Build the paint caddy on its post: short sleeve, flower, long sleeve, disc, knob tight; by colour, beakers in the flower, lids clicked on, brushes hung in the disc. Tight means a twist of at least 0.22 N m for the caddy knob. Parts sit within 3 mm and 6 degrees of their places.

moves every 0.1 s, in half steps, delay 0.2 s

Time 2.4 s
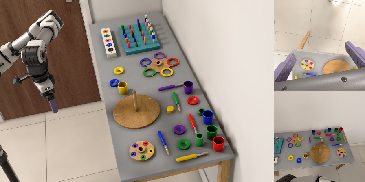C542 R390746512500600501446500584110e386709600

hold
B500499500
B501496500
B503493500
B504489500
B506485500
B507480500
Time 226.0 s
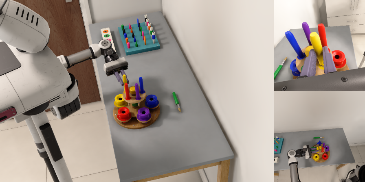C542 R459790583541535415410497456016e356770588

hold
R500500500
R500500500500500498514
hold
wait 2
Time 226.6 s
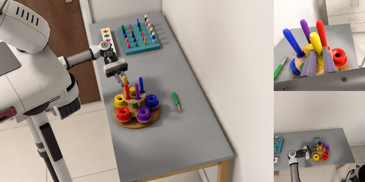C542 R459792583541535416410499456016e356771587

hold
hold
hold
hold
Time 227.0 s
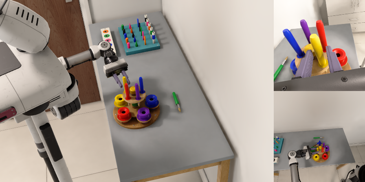C542 R459792583542534416410500456030e355772587

hold
hold
hold
hold
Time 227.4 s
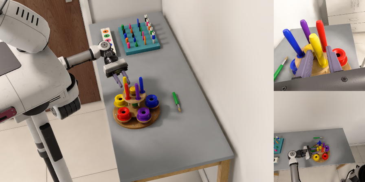C542 R459792583542534416410500456030e355772587

hold
hold
hold
hold
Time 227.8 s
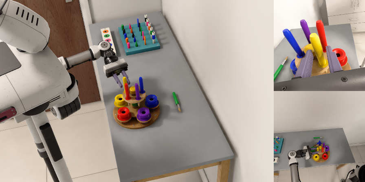C542 R459792583542534416410500456030e355772587

hold
hold
hold
hold
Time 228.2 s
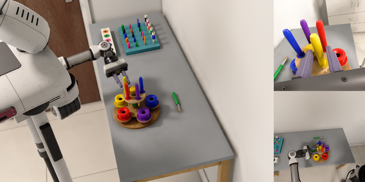C542 R459792583542534416410500456030e355772587

hold
hold
hold
hold
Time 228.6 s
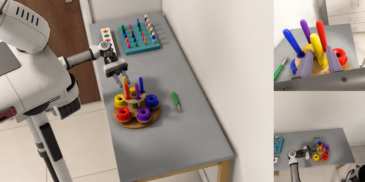C542 R459792583542534416410500456030e355772587

R492490513
R488478531502498502500
R499470550511482508500
R517472563518464513500
R533478565524450518500
R544486563525444522500e475424494
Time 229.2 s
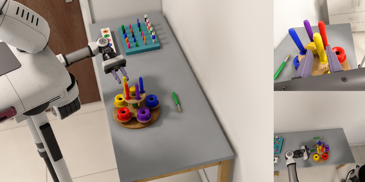C542 R458788589545538419413499452030e355768588

R549494555525442526500e484416498
R548498547523446525500
R532500529514464516500e498466502
Re502526500
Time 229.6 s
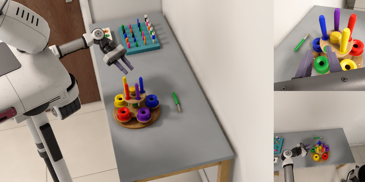C542 R466785601562558447436498423030e350754587

R502500502e502570498
Re508572499
Re510572497
R502502500e516572498
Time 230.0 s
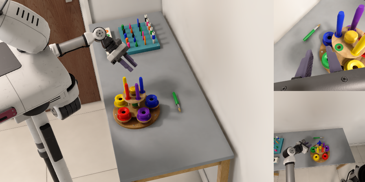C542 R470785605565565461449499414030e351755587

R511504506503490507510e514548500
R530508516508468517500
R546510521512452528500
R550514519511444534500
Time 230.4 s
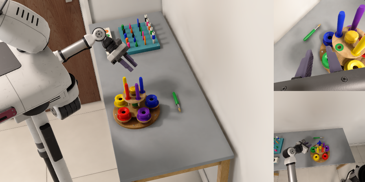C542 R471785606565566463451499413030e354768587

R548518515507442533500
R545520512503442535500
R543522508499444534500
R542520506497442536500
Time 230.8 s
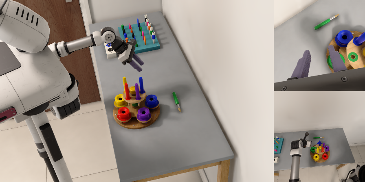C542 R480788610557582492486499401040e359751593

R540522502493442535500
R538520499489442533500e611462526
R539522497485442532500e612486522
R537526493483442532500e613494516
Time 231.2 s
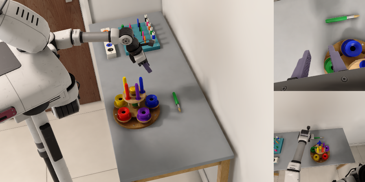C542 R489792611534593509527499404040e378733600

R538526489482444530500
R538528487478444527500
R538528487474442525500
R540530486471442522500
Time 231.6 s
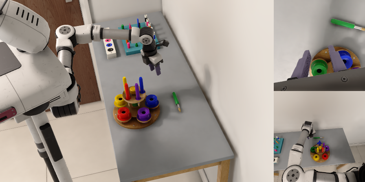C542 R497797609509599507563500422040e401731603

R543530484471444518500
R545532482469444516500
R545536482468444512500
R547542482467444507500
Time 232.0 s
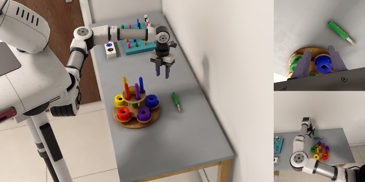C542 R505803606494599488589500454040e419736603

R545548484465444505500
R538556485465444501500
R528558490472454498500
R515552494484472498500
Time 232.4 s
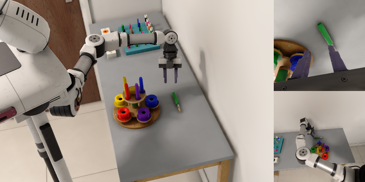C542 R515811603497593462600500493040e429747601

R504536499
R500518500
hold
hold
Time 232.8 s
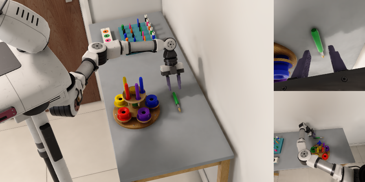C542 R519821601507587451599500515040e429756601

R499512490500500500500
R499526482
R499538476
R501540476
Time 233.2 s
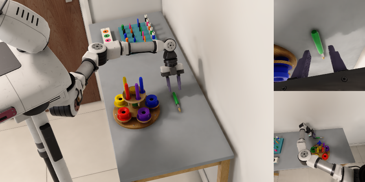C542 R519823601507587451599500515040e429757601

R503534478
R502526484
R501514492
R501504496
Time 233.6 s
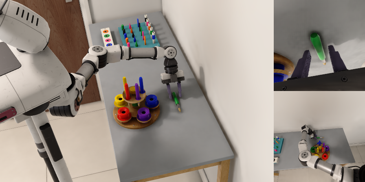C542 R519830596507587451599500515040e429760601

hold
R500500500500500500469
hold
hold
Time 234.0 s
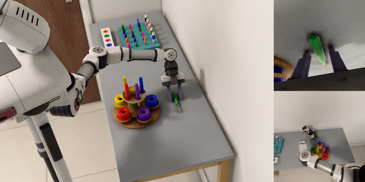C542 R519832595507587451599500515040e429761601

hold
hold
hold
hold
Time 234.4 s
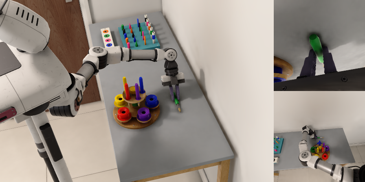C542 R519832595507587451599500515016e429761601

hold
R500480502502504500500
R497462506504510501500
R489444519514528500500
R481442534524544499500
R480440542531556496500
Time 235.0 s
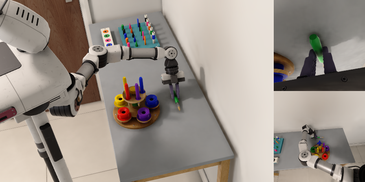C542 R519828595506587452599500512016e429759601

R482444542533558493500
R482448542532560488500
R482450544530558486500
R484452542529558484500
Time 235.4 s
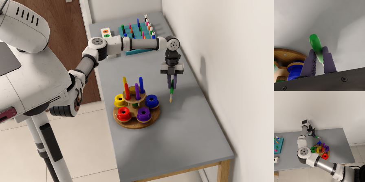C542 R515817603494595470597498476016e430747601

R486454540527558482500
R486456538525558477500
R486458538522558475500
R485458536520558473500
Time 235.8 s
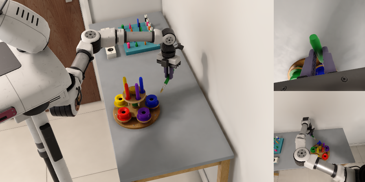C542 R512808610497599490582497442016e424738602

R483460534516558472500
R483460532512558469500
R481460532509558467500
R480460529507558467500
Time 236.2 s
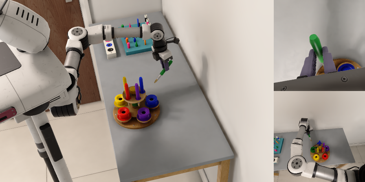C542 R509799618514599504551496414016e409735604

R478458525503558466500
R475458519499558465500
R472458512497558467500
R465458503493558467500
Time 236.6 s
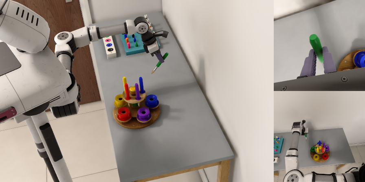C542 R505791624537593499511495401016e393741604

R461458490488558468500
R454462479486558470500
R452464465484560471500
R450468454480560473500
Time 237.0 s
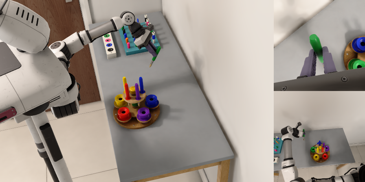C542 R497781626554580473464493407016e385753603

R447472446477560477500
R446478440475558480500
R448482438474554484500
R467498445481538489500
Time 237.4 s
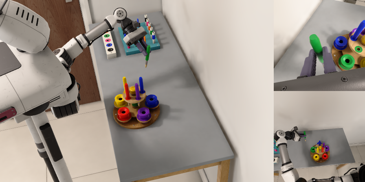C542 R487774617550563441428493431016e385762602

R490510460488522496500
R499512478
R501506492
hold
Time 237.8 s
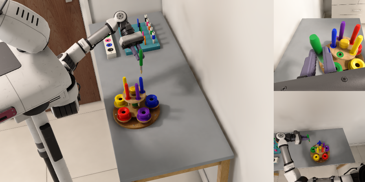C542 R480772607537551422412493453016e387768601

hold
R492500483
R481500463
R468500441
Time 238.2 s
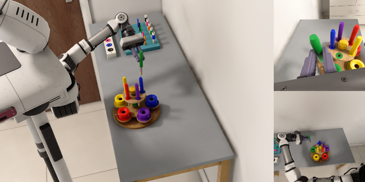C542 R480774606535550420411491456016e388768601

R462502430
R468514441
R477526460
R489534480
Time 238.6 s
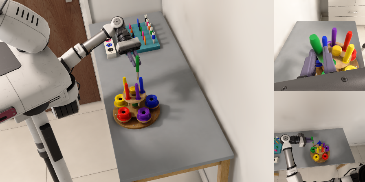C542 R474774595535550421411491455016e379773598

R493534491
R494536497
R494536497
R496538497502500498500
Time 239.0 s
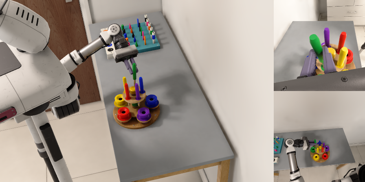C542 R471780590535550421411491455016e374778595

R496538497505500495500
R494538499505500491500
R496534499506500489500
R498522500
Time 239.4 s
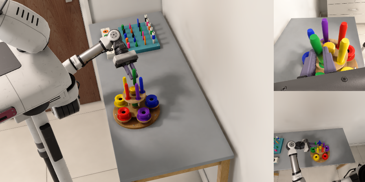C542 R470787589536550421411493455016e373783592

hold
hold
hold
R500500500500500500514
